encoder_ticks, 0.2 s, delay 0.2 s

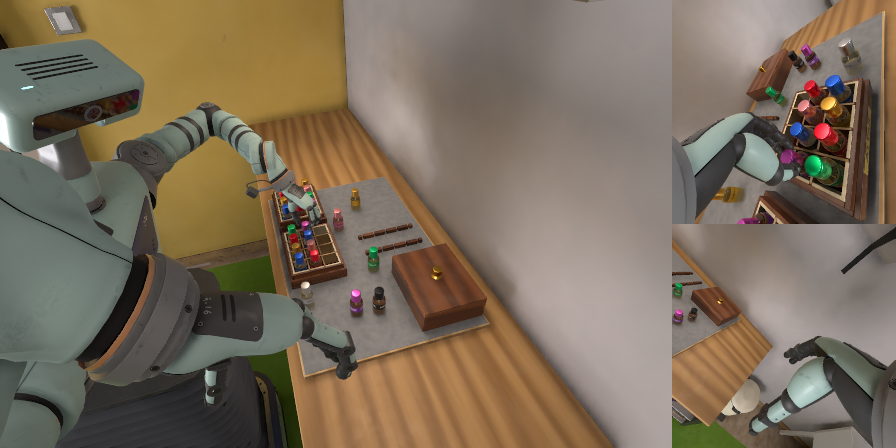R joints -36 101 101 108 150 -127 73, 336 -408 419, 0 0 -100, 100 0 0, 81, tips 13 -10 103, 18 89 104, 3 90 105. L joints 62 78 -53 134 81 -68 58, 435 172 88, -2 1 -100, -80 61 2, 17, tips 12 -24 104, 18 -53 105, 4 -53 105. Torso joints 184. Base. Camera 360 -557 685, 16 75 -64, 96 -27 -7
1634,3198,3198,3282,3760,608,2881,81,13,-10,103,18,89,104,3,90,105,2751,2940,1440,3577,2965,1276,2708,17,12,-24,104,18,-53,105,4,-53,105,184,0,0,2048

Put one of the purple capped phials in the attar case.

1634,3198,3198,3282,3760,608,2881,81,13,-10,103,18,89,104,3,90,105,2748,2938,1439,3575,2960,1278,2706,19,12,-22,104,18,-54,105,4,-54,105,184,0,0,2048
